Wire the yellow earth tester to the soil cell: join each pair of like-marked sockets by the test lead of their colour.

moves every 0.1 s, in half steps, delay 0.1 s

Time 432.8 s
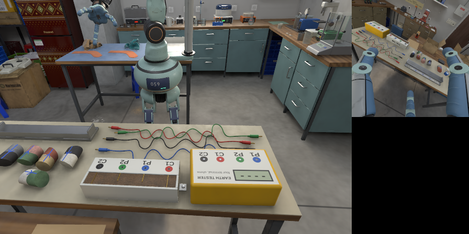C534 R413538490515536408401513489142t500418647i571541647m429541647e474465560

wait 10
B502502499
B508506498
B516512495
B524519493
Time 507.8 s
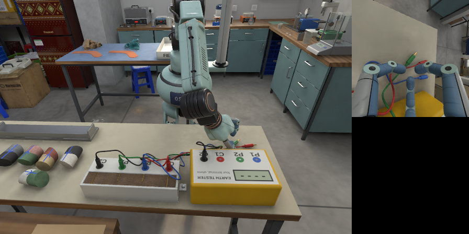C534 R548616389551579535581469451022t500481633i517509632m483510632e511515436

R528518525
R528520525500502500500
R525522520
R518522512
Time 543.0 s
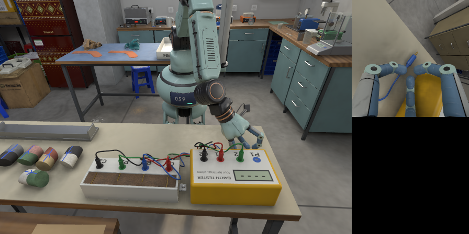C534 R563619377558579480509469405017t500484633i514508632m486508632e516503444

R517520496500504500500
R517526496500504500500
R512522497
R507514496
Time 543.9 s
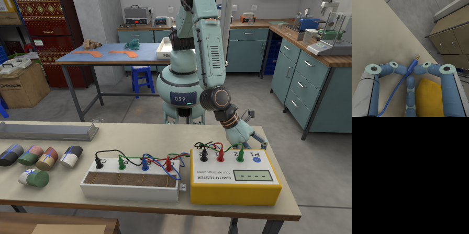C534 R567625376558579479507469405016t500484632i514508632m486509632e519507441

Rt500505500i496498500m504497500
Rt500504500i496497500m504497500
Rt500499500i500499500m500499500
Rt500501498i497498498m503498497
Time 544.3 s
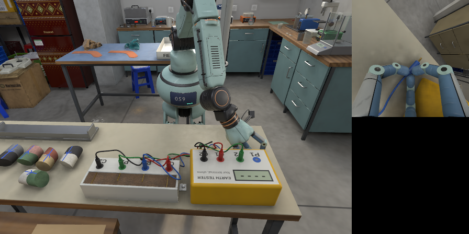C534 R567625376558579479507469405007t500489633i510506633m490507633e519507441

Rt500502497m503497496
R500504500t500502498m503498497
hold
R500504500t500502499
hold
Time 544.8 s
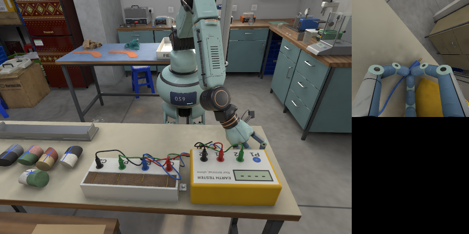C534 R567625376558579478507469405006t500489632i509505631m490506632e519507441

hold
R500500500
R500494500
R500484500i499500500m502498498
R500476500t500501499i500500501
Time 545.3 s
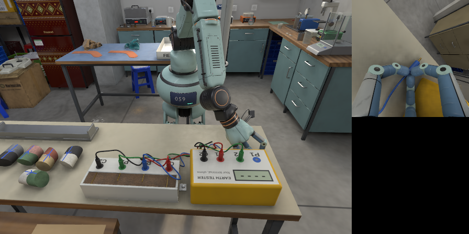C534 R567624376558579479507469405006t500489632i508505631m490506632e519506442

R500472500i501500501m501498499
R500470500i499500500
R500472500t500502499
R500478500
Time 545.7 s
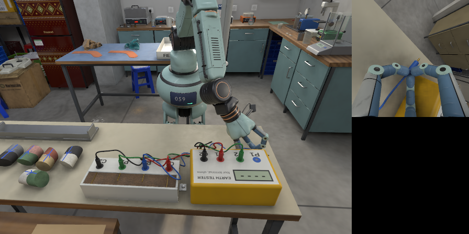C534 R567618376558579479507469405006t500489632i509505631m490506632e519503444

R500488500
hold
hold
hold
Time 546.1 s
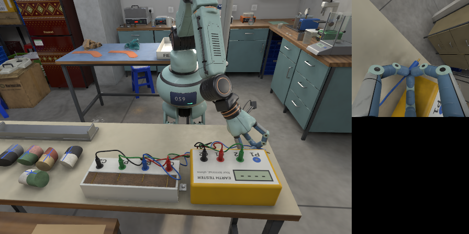C534 R567616376558579479507469405006t500489632i508505631m490506632e518501445

hold
R497492502501496502500
R494482506501490504500
R491470508499476513500
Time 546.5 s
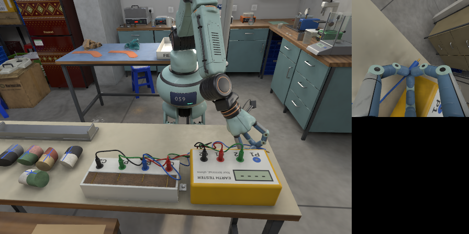C534 R567614377558579480509470405006t500489632i508505631m490506632e518501446

R487460509500460522500i500498499
R483450511499448532500
R482448512498444537500t500503499i499498499m503498499
R484444508496446541500t500503498
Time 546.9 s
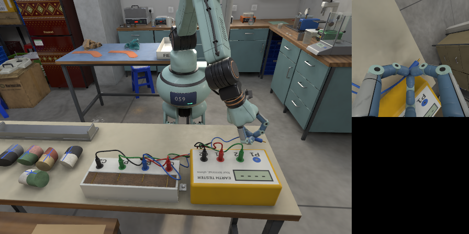C534 R564605379546589495543473414005t500489632i508504631m490506632e519497449

R487442502492448546500i498499499m503497498
R495444492488450548500t500503498
R500444481485452550500t500503498i499500500m503497497
R503452472481456551500
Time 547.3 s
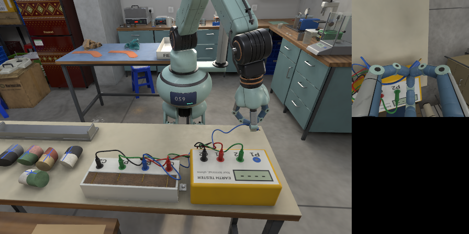C534 R560593379514599500579488440003t500490632i507503630m490506632e524494453

R507458462475458550500
R505468456471462550500
R502480451466464551500
R500496448463466546500
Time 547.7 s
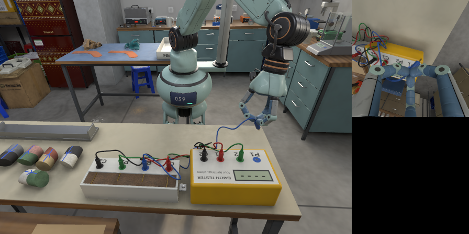C534 R560585369477594475594515469003t500490632i507503630m490506632e535495455

R497510447461468542500
R498522456467474533500
R500530467476482522500
R502532477486490511500
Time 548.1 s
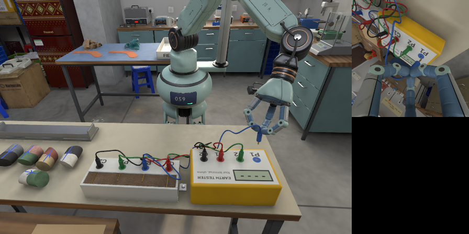C534 R559587359464579450593531480003t500490632i507503630m490506632e539497455

R500526486
R500518493498498501500t500502499i500501501m502498498
R499508496
hold
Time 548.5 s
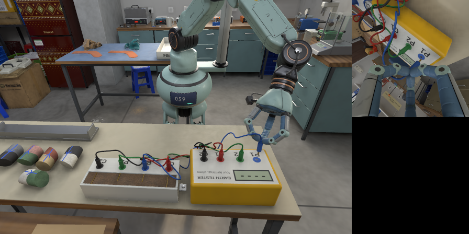C534 R559592356463575446593533482003t500490632i507504630m490506632e541501453

R500502500
hold
hold
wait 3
R499504498501500509500
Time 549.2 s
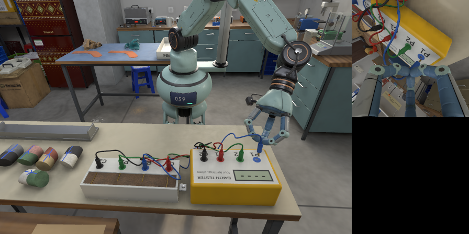C534 R559592356463575446593533482003t500490632i506504630m490506632e541501453

R501510497501500516500
R501512494500500512500
R500508493
R498506494
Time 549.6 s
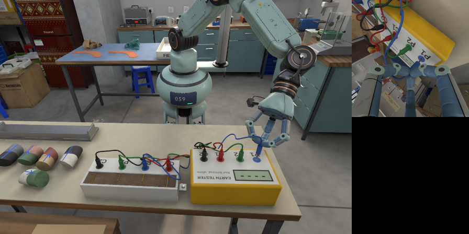C534 R559593355457573446590540482003t500490632i506504630m490506632e543504451

R499506496
R501506497
R499508498
hold
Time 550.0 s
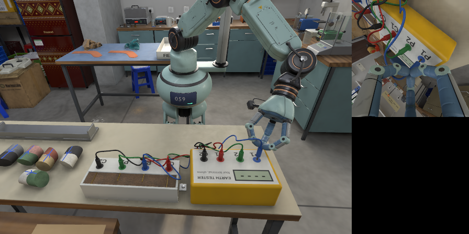C534 R559595354457573446590540482003t500490632i506504630m490506632e544506450

hold
hold
R501506502
R501512502m503498498
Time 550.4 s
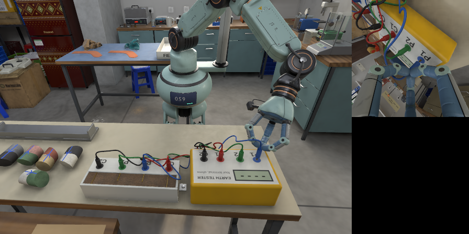C534 R559595354457573446590540482003t500490632i506504630m490506632e544506450

R500518500
R499520498t500503499i500500501m504498498
R499522498t500504498i500499501
R498520501i500499500m505497497
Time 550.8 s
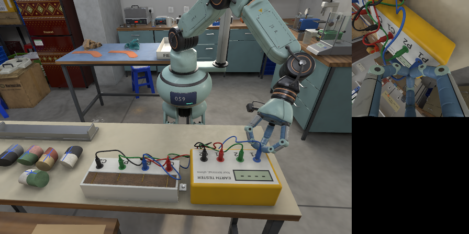C534 R559598354457572446590540482003t500489633i505503629m490506632e544507449

R498524501
R499526498i500500501m506498497
hold
hold
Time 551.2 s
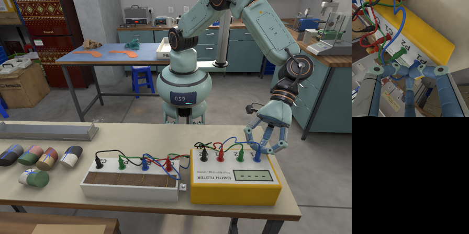C534 R559599355457572446590540482004t500488633i505502629m488505632e545508449

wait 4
R498512497
R498508497
R498502497
R499498498
R499496498
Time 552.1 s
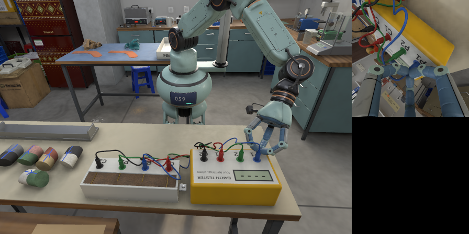C534 R559599354457572446590540482003t500489633i505503629m489505632e545508449

R499496498t500503498i500499500m504497498
Rt500501499i500499500m501499499
Rt500498500i501500500m498500500
Rt500496500i503502500m496501500
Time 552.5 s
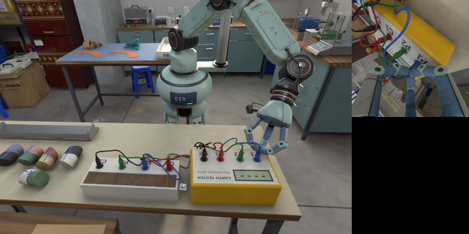C534 R559599354457573446590540482003t500489633i505503630m490506632e544507449

Rt500494500i505503500m494503500
Rt500492500i509505502m494503500
Rt500495500i508505502
Ri507504502
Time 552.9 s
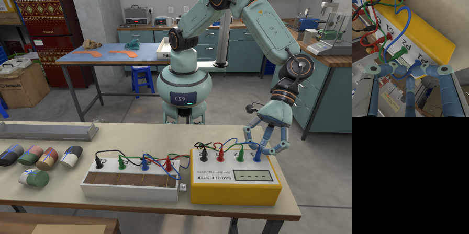C534 R559598354457573446590540482019t500481633i513507631m484509632e544507449

hold
Ri502501501
R501498502
R508486509
R516472521
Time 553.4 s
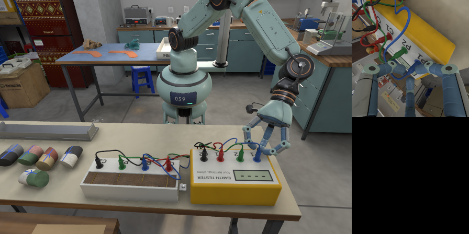C534 R559598355457573446590540482023t500481633i516510632m483509632e544506450

R526454543
R531440563
R528432584
R520434597t500494499i505503500m495503500
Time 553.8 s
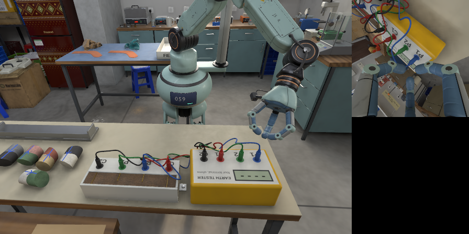C534 R564587365457572446590540482023t500481633i517510632m483509632e544495460

R513438601t500487501i512507502m488507502
R508444597t500488501i511506501
R507454584
R505466566m497502500
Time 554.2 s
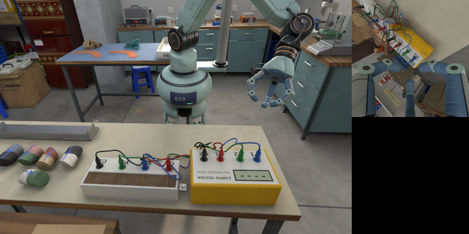C534 R567576384458572446590539482043t500470634i525515634m474514634e541485471

R503480541
R501488521
R500496507
hold
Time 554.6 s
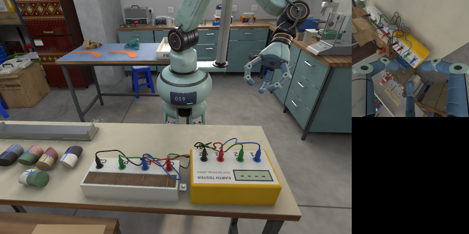C534 R567570395457573446590540482050t500467634i528516633m471516634e538480477

R500500500
hold
hold
hold
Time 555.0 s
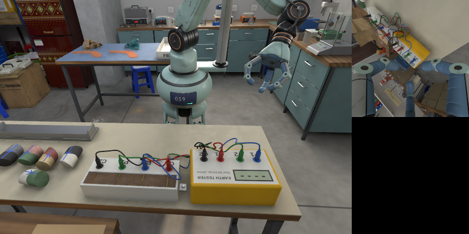C534 R567570395457573446590540482050t500467634i528516633m471516634e538480478

hold
hold
hold
hold
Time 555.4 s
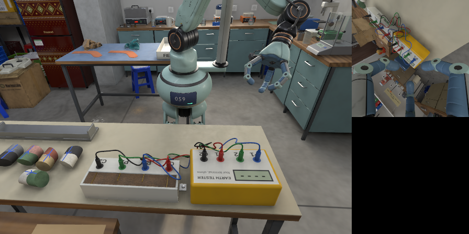C534 R567570395457573446590540482050t500467634i528516633m471516634e538480478

done
